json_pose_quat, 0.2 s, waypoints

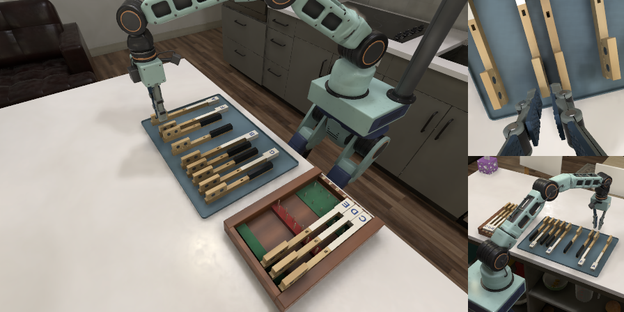R 646 -213 97, 0 0 -100, -5 100 0, 15. Base. Camera 770 459 562, -35 -60 -72, -86 51 -1
{"arm": {"position": [0.646, -0.213, 0.097], "rotation": [0.001, 0.026, -1.000, -0.002], "gripper": 0.015}, "base": [0.000, 0.000, 0.000]}

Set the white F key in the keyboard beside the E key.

{"arm": {"position": [0.647, -0.217, 0.089], "rotation": [-0.001, 0.026, -1.000, 0.000]}}
